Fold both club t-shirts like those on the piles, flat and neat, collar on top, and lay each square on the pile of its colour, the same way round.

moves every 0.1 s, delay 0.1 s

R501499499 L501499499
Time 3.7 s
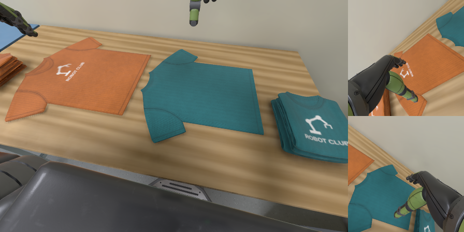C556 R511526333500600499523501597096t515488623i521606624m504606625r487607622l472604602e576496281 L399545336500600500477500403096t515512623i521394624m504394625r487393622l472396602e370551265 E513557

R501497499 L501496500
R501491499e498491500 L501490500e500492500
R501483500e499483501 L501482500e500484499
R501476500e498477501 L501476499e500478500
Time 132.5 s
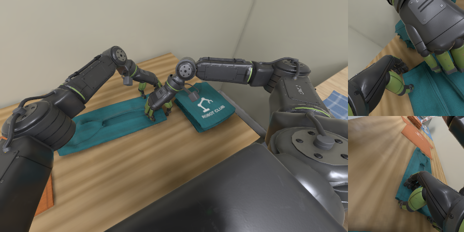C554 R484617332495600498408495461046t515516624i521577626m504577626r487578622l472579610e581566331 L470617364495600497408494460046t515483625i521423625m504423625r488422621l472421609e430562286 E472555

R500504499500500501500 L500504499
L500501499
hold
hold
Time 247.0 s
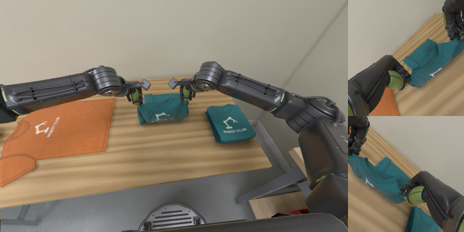C549 R509603360492600503473495596000t516540625i523554626m503550627r487547621l472549609e592569307 L461603357507600504493505400000t514465625i519451625m504452626r487453622l472451609e391550288 E495550

hold
hold
hold
hold
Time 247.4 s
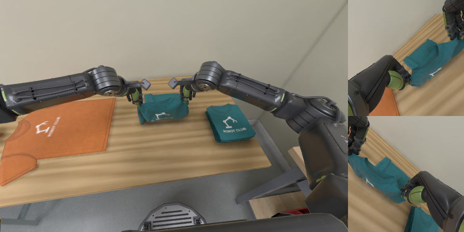C549 R509603361492600503473495596000t516540625i523554626m503550627r487547621l472549609e592569308 L461603357507600505493505400000t514465625i519451625m504452626r487453622l472451609e391550289 E495550

hold
hold
hold
R501500496501500500500 L500500496501500500500
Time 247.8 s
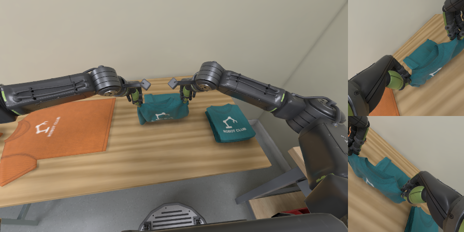C549 R509603360492600503473495596000t516540625i523554626m503550627r487547621l472549609e592569308 L461602357507600505493505400000t514465625i519451625m504452626r487453622l472451609e391550289 E495550

R501503492502500501500 L501502492502500500500
R501507485504500501500 L501507485504500500500
R502510479506500501500 L502511479506499499500
R502515473508501502500 L502515473508499499500
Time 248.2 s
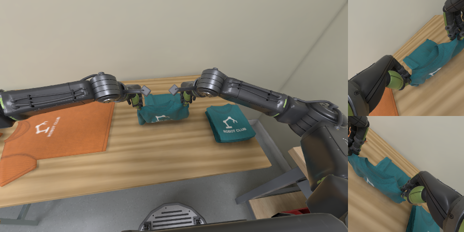C549 R510605356491599507473491596000t516540625i523554626m503550627r487547621l472549609e593571306 L461605353507599509493509401000t514465625i519451625m504452626r487453622l472451609e389551287 E495550

R503518470509501503500 L502518470509499499500
R503521470509500503500 L502521470509499499500
R503523472508500502500 L503523471509499499500e495520491
R502525473507500502500 L503525473508500499500e498520492
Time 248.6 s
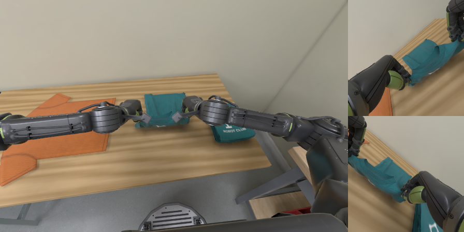C549 R511613345487597520475477594000t516540625i523554627m503550627r487547621l472549609e599579299 L462613342508597522495523403000t514465625i519451625m504452626r487453622l472451609e385560283 E495550

R502526474506500502500 L503525475507500499500e498524491
R502527476506500502500 L502527476506499500500
R502528477506500501500e505518482 L502528477506499500500
R503529477506500501500e504517482 L502528478506500499500
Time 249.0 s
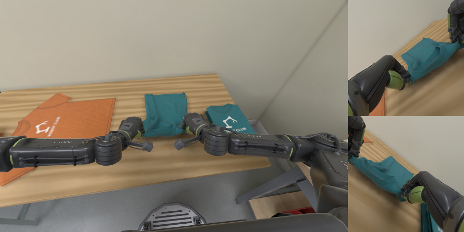C549 R512625335484594529476468592000t516540625i523554627m503550627r487547621l472549609e602587292 L463625331509594532495532405000t514465625i519451625m504452625r487453622l472451609e384570279 E495550

R502529479506500502500e503517481 L502528479506500499500
R502526482505501502500e502516483 L502525482505499500500
R502521486504501501500 L502521485505499500500
R501515490503500500500 L501515490
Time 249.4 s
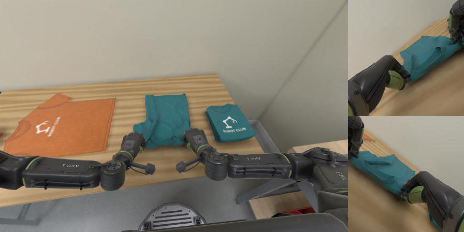C549 R513637327483591537478460589000t516540625i523554627m503550627r487547621l472549609e604595284 L464637324509591540496540408000t514465625i519451625m504452625r487453622l472451609e386580275 E495550

R500509494 L500509494502500499500
R500503497501500500500
L500501499500500500500
hold
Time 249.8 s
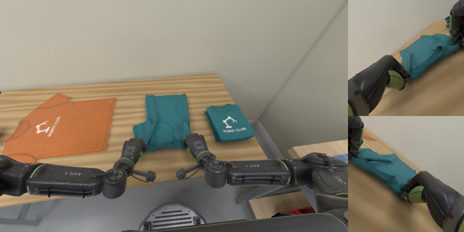C549 R513640325482590539478458588000t516540625i523554627m503550627r487547621l472549609e604597281 L465640322510590542497542410000t514465625i519451625m504452625r487453622l472451609e386584273 E495550

L500499499
hold
B499500500
B490500500
B476500500
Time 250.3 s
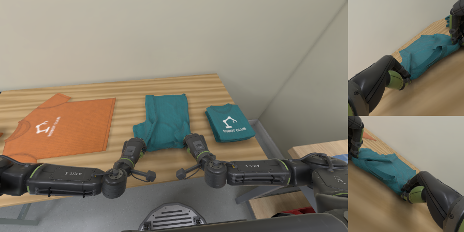C549 R513640325482590539478458588000t516540625i523554627m503550627r487547621l472549609e604597281 L465641322510590542496542409000t514465625i519451625m504452625r487453622l472451609e386584273 E495550

B463500501
R501497493 B459500501
B465500500
B481500500
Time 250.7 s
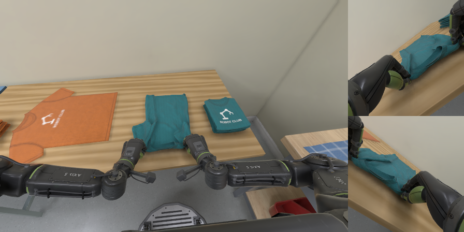C549 R513640325482590540478457588000t516540625i523554627m503550627r487547621l472549609e604598284 L465640321510590542496543410000t514465625i519451625m504452625r487453622l472451609e386585276 E495550

hold
hold
hold
hold
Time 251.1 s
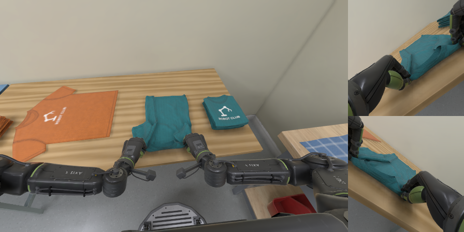C549 R513641326483591539478458588000t516540625i523554627m503550626r487547621l472549609e604597280 L464641322510591541497542409000t514465625i519451625m504452625r487453622l472451609e387584272 E495550

hold
hold
hold
hold
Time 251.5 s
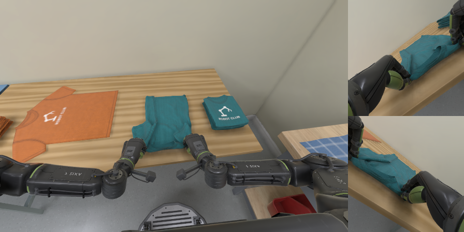C549 R513640325483590539478458588000t516540625i523554627m503550626r487547621l472549609e604597282 L464640322510590542496542409000t514465625i519451625m504452625r487453622l472451609e386585274 E495550

hold
hold
hold
R501498497 L500498497
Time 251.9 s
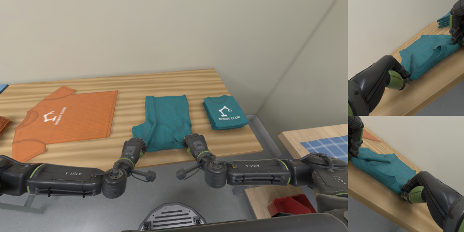C549 R513640325483590539478458588000t516540625i523554627m503550626r487547621l472549609e604597281 L464640322510590542496542409000t514465625i519451625m504452625r487453622l472451609e386584273 E495550

R501498496t501517493i497490496m501497497r500504501l499503501 L500498496t502482494i501508497m501501498r500496500l499497501
R501498496t499499498i498505499m501510499r499515502l498513502 L500498495t501497498i502492502m500489501r499486502l498488502
R501498495t499482500i499517500m501519500r499521501l499524501 L500497495t501511500i501481501m500481501r499475502l499477501
R501497495t499477500i500520499m501520500r500520500l500521500 L500497495t500515499i500477500m500476501r500482500l500480500
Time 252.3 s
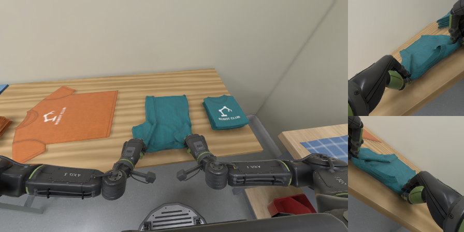C549 R513640324483590539478458588000t516541624i521557626m504554625r486556623l471557611e604597281 L465640321510590542496542409001t515464624i521449626m504447625r487445623l471444611e386585273 E495550

R501497495t500478500i500517499m500514499r502511499l502515498 L500498496t500517500i499480497m500485499r501491498l501488499
R501498495t500490500i500508499m500510499r501509499 L500498496t500508500i500490498r501495498l502494499
R501498495t500497500i500502500m500505500l501505499 L500497495t500502500i500497500
R501497496 L500497495i500501501m500499500
